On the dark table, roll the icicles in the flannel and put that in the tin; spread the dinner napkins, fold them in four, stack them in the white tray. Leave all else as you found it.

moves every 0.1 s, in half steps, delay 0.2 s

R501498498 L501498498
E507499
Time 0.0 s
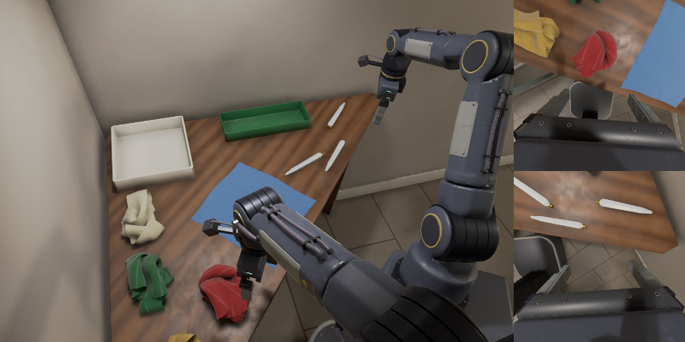C552 R600688464500600500525500597110e613594395 L506684328500600500525500597110e542588269

E525496
E552493
E582488
E609485
E634481
E651479
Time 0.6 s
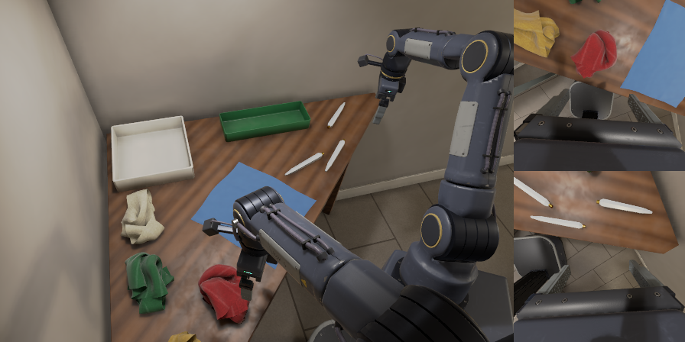C552 R600688464500600500525500597110e613594395 L506684328500600500525500597110e542588269

E660477
E665476
E659477
E649479
E631482
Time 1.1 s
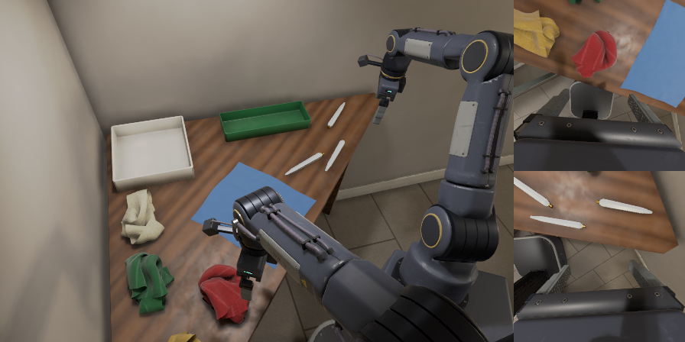C552 R600688464500600500525500597110e613594395 L506684328500600500525500597110e542588269

E606485
E576489
E544494
hold
hold
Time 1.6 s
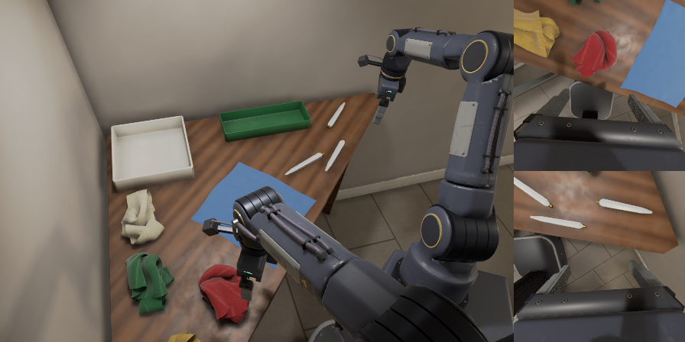C552 R600688464500600500525500597110e613594395 L506684328500600500525500597110e542588269

hold
hold
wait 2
E499500
E484503
E457509
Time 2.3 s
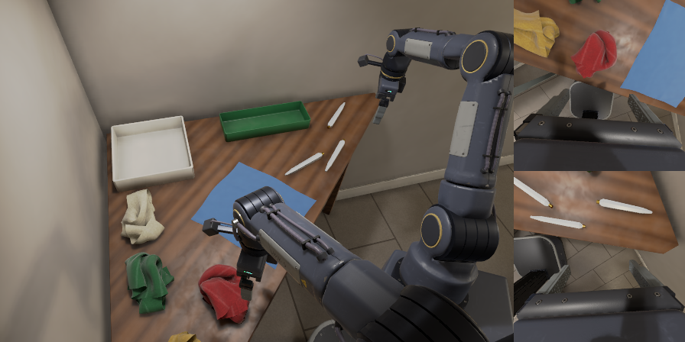C552 R600688464500600500525500597110e613594395 L506684328500600500525500597110e542588269

E423517
E392525
E370530
E358532
E361531
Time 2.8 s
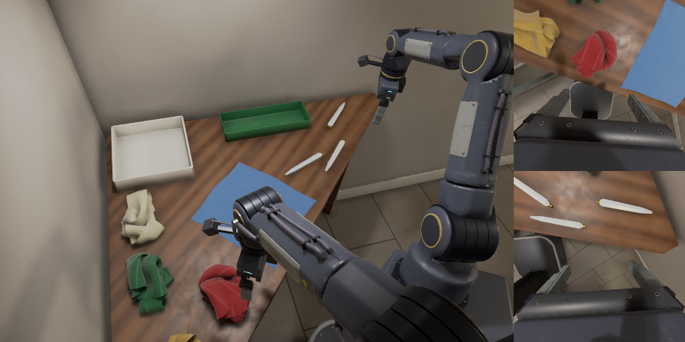C552 R600688464500600500525500597110e613594395 L506684328500600500525500597110e542588269

E375528
E402523
E436515
hold
hold
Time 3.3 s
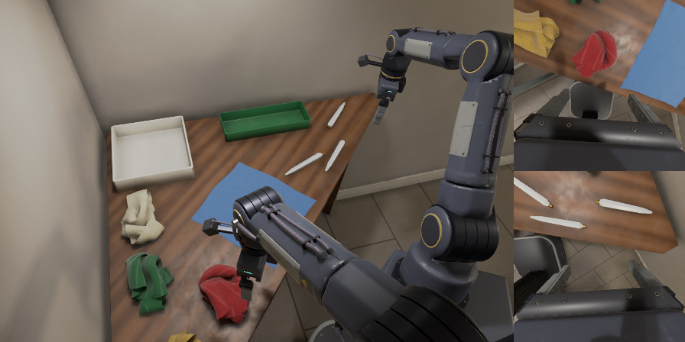C552 R600688464500600500525500597110e613594395 L506684328500600500525500597110e542588269

hold
hold
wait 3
R501498496 L501500496
R498498494 L500500492 B500499499
R496498491 L501498487 B501497498
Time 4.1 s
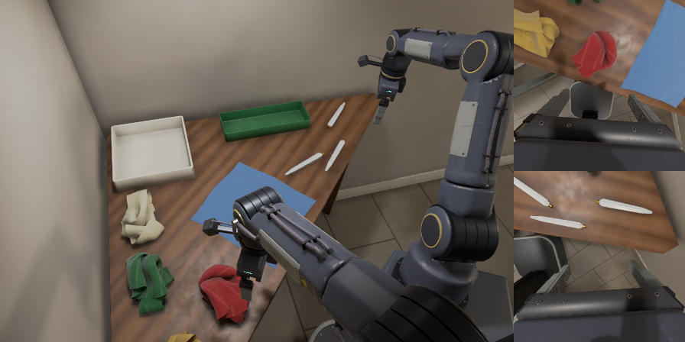C552 R600688464500600500525500597110e613594395 L506684328500600500525500597110e542588269

R493498489500498500500 L500498485500498500500 B502496497
R493498487 L500500484 B502495496
R490498484500498500500 L500500477500498500500 B502494495
R488498480 L499496473 B502493494
R486498479500498500500 L498498471500498500500 B502492493
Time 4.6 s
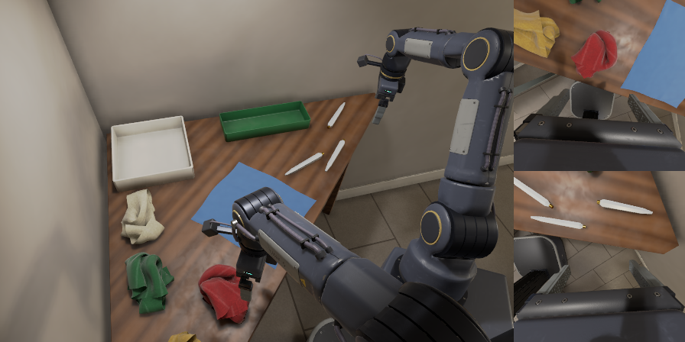C552 R599688464500600500525500597110e614593396 L506684328500600500525500597110e542587269

R483496478500496500500 L499500467500496500500 B503490493
R483498476500496500500 L498498465500496500500 B503489492
R482498474501496502500 L498498463500496500500 B503489491
R481498470501496502500 L498498459500496500500 B504488490
R478498469500496500500 L499498456500496500500 B504487490
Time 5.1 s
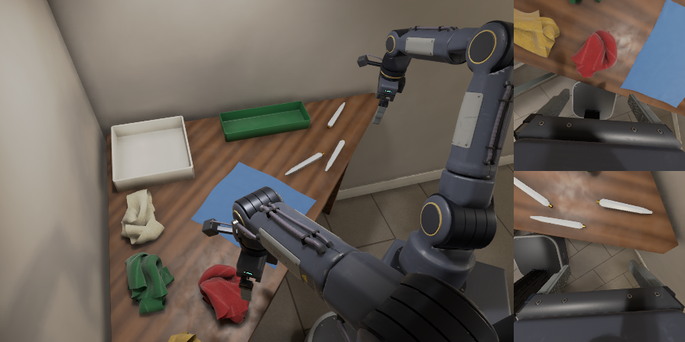C552 R600688464500600500525500597110e616591398 L506684328500600500525500597110e542586271

R474498470500496500500 L496500455500496500500 B504487489
R475498468500496500500 L497500451500496500500 B505486489
R475498464500494500500 L496498451500496500500 B505485488
R473498465500494500500 L496498451500494500500 B504485488
R474498463500496500500 L498498448500494500500 B504484488
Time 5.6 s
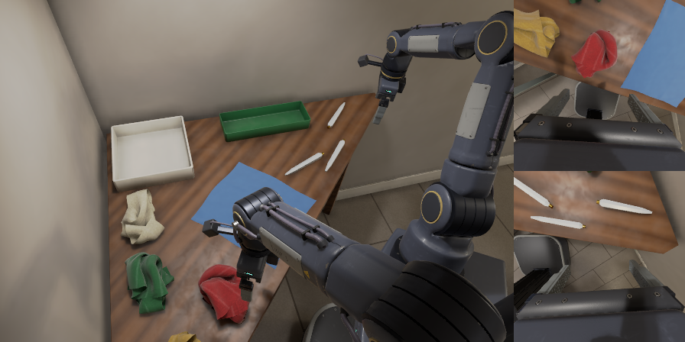C552 R599688464500600500525500597110e619588400 L506684328500600500526500597110e543583273

R474498465500496500500 L498498448500496500500 B505485488
R471498464500494500500 L497500448500496500500 B505484487
R470498462500494500500 L496500446500494500500 B505484487
R474498463 L496498448500494500500 B505484488
R473496461500496500500 L495498446500494500500 B505484487
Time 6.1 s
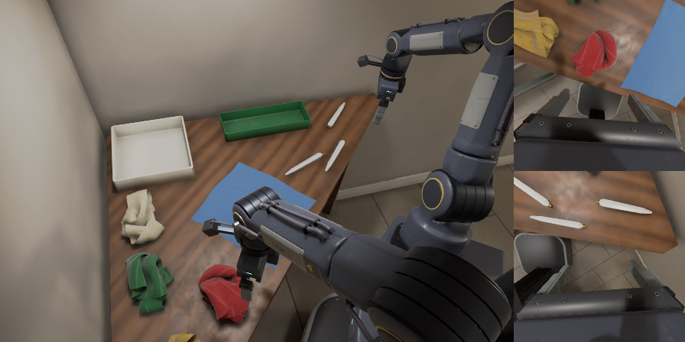C552 R599688464500600500525500597110e623585404 L506684328500600500526500597110e544581276

R472498464500494500500 L496498450500496500500 B505484487
R473498464500494500500 L497498449500496500500 B505485488
R474498466498496501500 L498500451500496500500 B505485488
R474498466500496500500 L497500449500494500500 B504485488
R477498469500496500500 L498498453 B504486489
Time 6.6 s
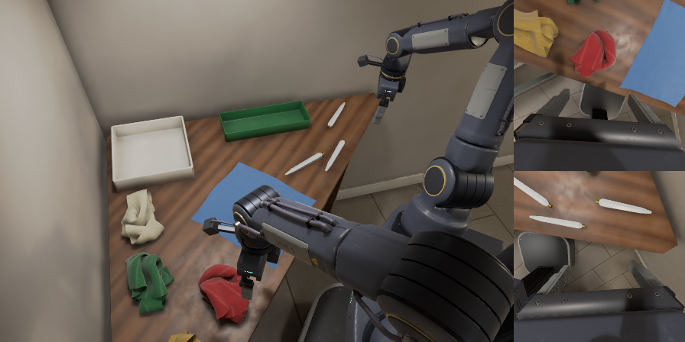C552 R600688464500600500525500597110e628582408 L506683329500600500526500597110e546579279

R478498468501496502500 L498498454498496501500 B504487490
R479498470501496502500 L497500457498496501500 B504487490
R479498472500496500500 L497500462500496500500 B504488490
R481498476500496500500 L498498465500496500500 B504489491
R483498475500496500500 L499498467500496500500 B503490492
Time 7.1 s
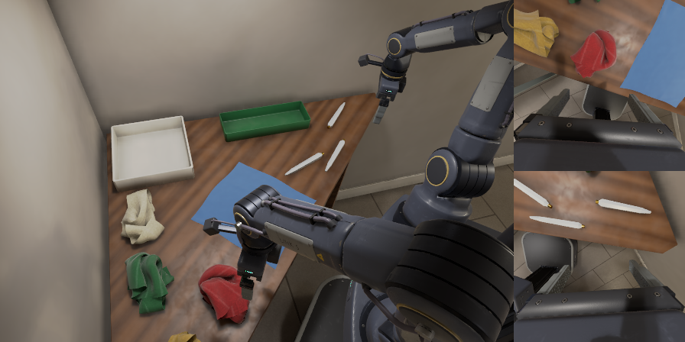C552 R600688465500600500526500597110e633581412 L506684329500600500526500597110e549578282

R486498478 L499500469 B502491493
R487498480500498500500 L500500470500498500500 B502492493
R487500484 L499498478 B502493494
R491498487500498500500 L498500480500498500500 B502494495
R494498489 L500500484 B502495497
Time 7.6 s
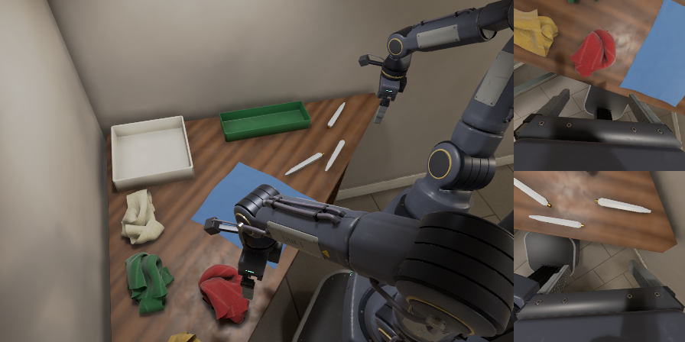C552 R600688465500600500526500597110e637580415 L507684329500600500526500597110e551578284

R494498490500498500500 L499498487 B502497498
L500498491 B501498498
R500498496 L499500494500498500500
hold
hold
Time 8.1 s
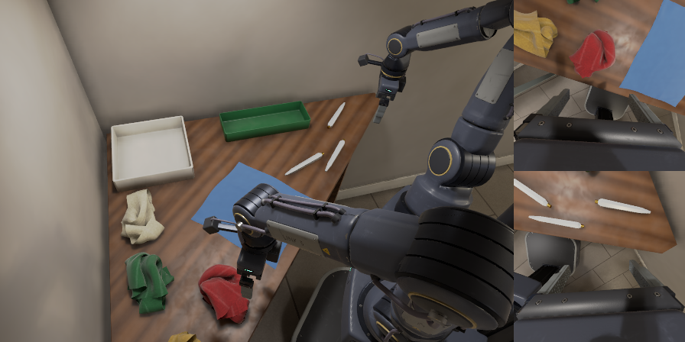C552 R600688465501600500525500597110e638580417 L506684329500600500526500597110e551578286

hold
R497502495500494500460
R491504492500486500460
R483506487500476500460
R479510482500468500500
R475512480500466500460
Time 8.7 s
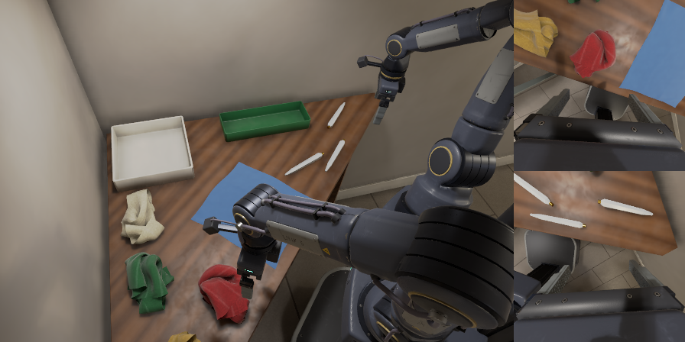C552 R599689464501600500521500598110e638580417 L506684329500600500525500597110e551578286

R474512478500466500460
R475512480501466502461
R473512481501464502500
R475512480500466500500
R475512480500464500500
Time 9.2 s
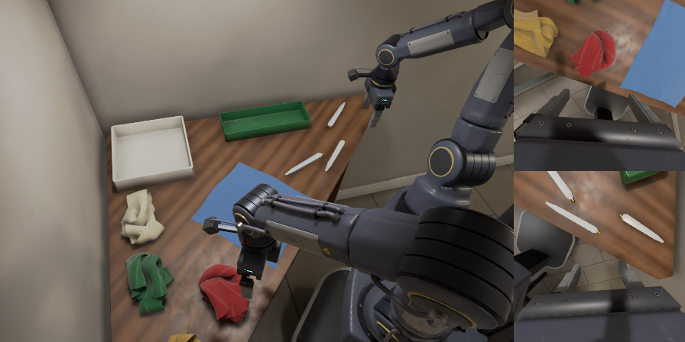C552 R592692459500600501489499599070e637581421 L506684329500600500525500597110e551578286

R475510480498464501500
R476510481500466500500
R476512481500466500500
R475512480500466500500
R475512480500466500500
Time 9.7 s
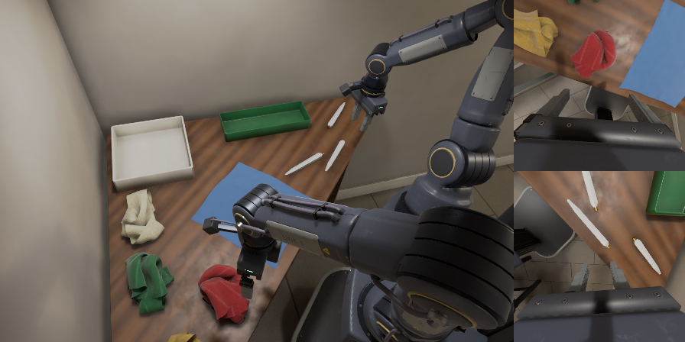C552 R584696454500600500453500588040e633584427 L506684329500600500525500597110e551578286

R475512480500464500500
R476512481501466502500
R477512483499466503500
R480512484498464501500
R482516485500466500500
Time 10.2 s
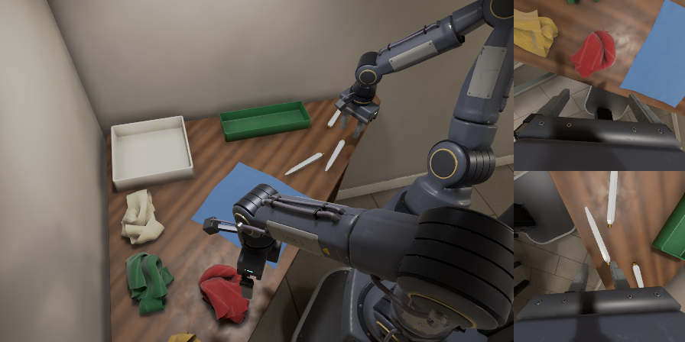C552 R577699449500600500429500571040e630586431 L506684329500600500525500597110e551578286

R480530486500474500500
R482544485500484500500
R490546490
R498536497
R502520499
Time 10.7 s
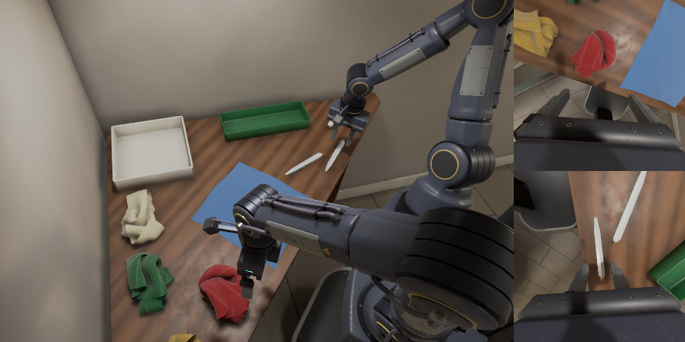C552 R572707445500600500413500549040e624591438 L506684329500600500525500597110e551578286

R502506499
hold
hold
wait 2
R502496499
hold
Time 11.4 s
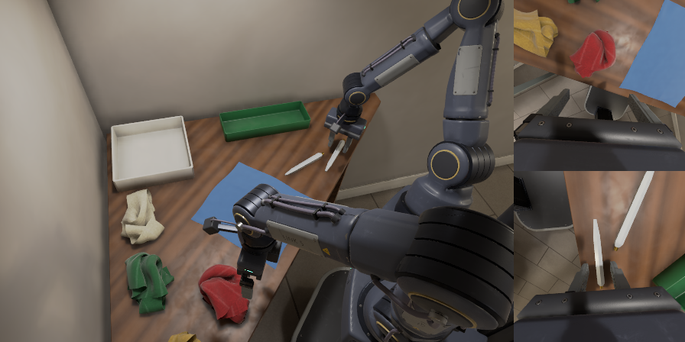C552 R571712445500600500413500549040e621593441 L506684329500600500525500597110e551578286

hold
hold
R502508499e500508512
R502518499
R502526499
R501528497
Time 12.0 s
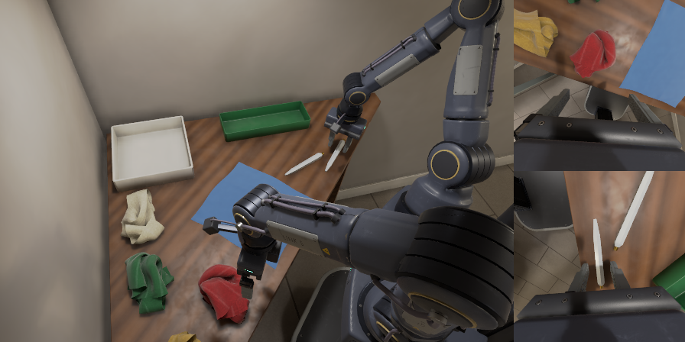C552 R571713445500600500413500549040e621595443 L506684329500600500525500597110e551578286

R503524498
R503518498
R502510499
hold
hold
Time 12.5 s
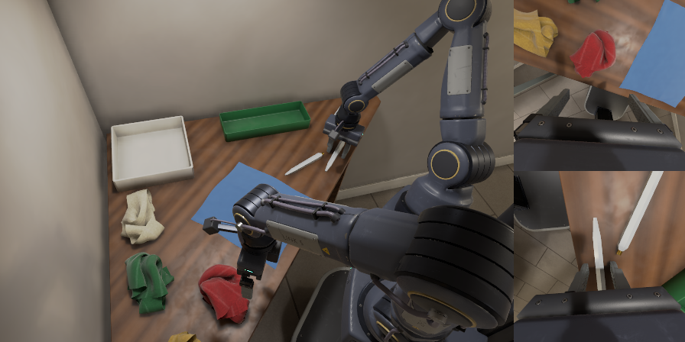C552 R572720445500600500413500549040e617598446 L506684329500600500525500597110e551578286

R501498497
R501498497500500500497
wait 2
R502500499500500500497
hold
R502498499501500502497
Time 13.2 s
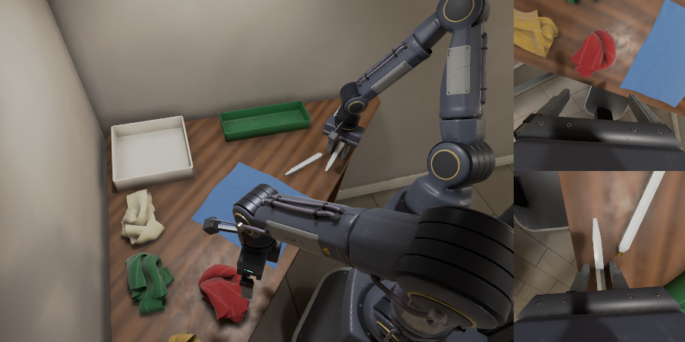C552 R571720444500600500413500549033e617598446 L506684329500600500525500597110e551578286

hold
R502498499500500500497
hold
R500500500500500500497
hold
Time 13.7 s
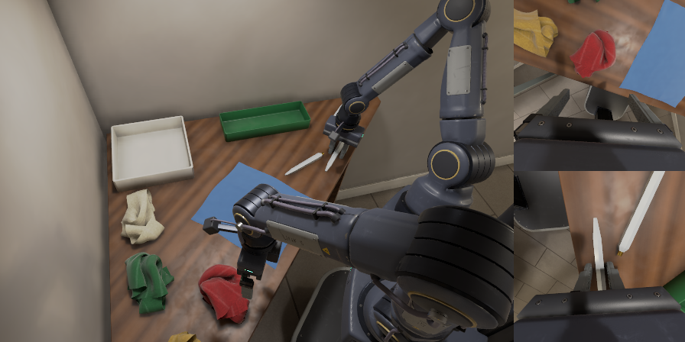C552 R572720444500600500413500549028e618598446 L506684329500600500525500597110e551578286

R502498499500500500497
hold
R501498497500500500497
hold
R502500499500500500497
